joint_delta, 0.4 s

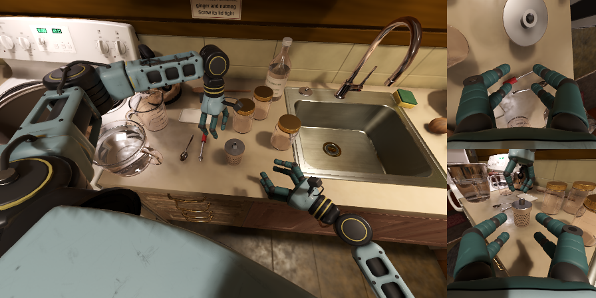R joints -4 39 -34 122 91 -28 26, 383 9 107, 34 92 -18, 94 -35 0, 44, tips 18 -30 131, 19 30 131, -19 30 131, -19 -30 131. L joints 75 53 -79 97 92 -95 43, 452 236 110, -20 -7 -98, -98 2 20, 34, tips 19 25 131, 19 -25 131, -19 -25 131, -19 25 131. Torso joints 805. Base. Head 27 56. Camera 116 32 577, 49 25 -83, 45 -89 0

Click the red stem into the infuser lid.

R500500500500500500500501t500500501i500500500m500500500r500500500 L483507506464505498796499t500500501i500501500m500500501r500500500 B500500500
